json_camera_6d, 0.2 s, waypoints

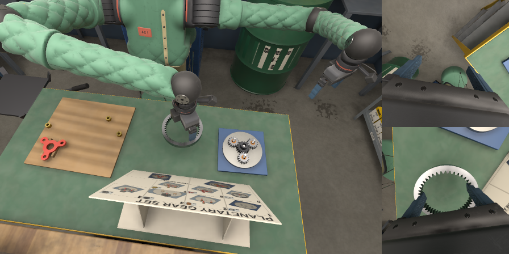R -19 -1 744, -2 50 87, 42 79 -45, 99. L 512 -143 807, -2 50 87, -88 40 -25, 110. Camera 746, 2 -50 -86
{"right": {"position": [-0.019, -0.001, 0.744], "rotation": [0.909, -0.351, 0.224, 0.416, 0.791, -0.449], "gripper": 0.099}, "left": {"position": [0.512, -0.143, 0.807], "rotation": [0.468, 0.768, -0.436, -0.883, 0.399, -0.246], "gripper": 0.110}}

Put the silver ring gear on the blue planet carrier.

{"right": {"position": [0.034, 0.007, 0.737], "rotation": [0.909, -0.350, 0.226, 0.416, 0.788, -0.453], "gripper": 0.110}, "left": {"position": [0.512, -0.143, 0.807], "rotation": [0.468, 0.768, -0.436, -0.883, 0.399, -0.246], "gripper": 0.110}}
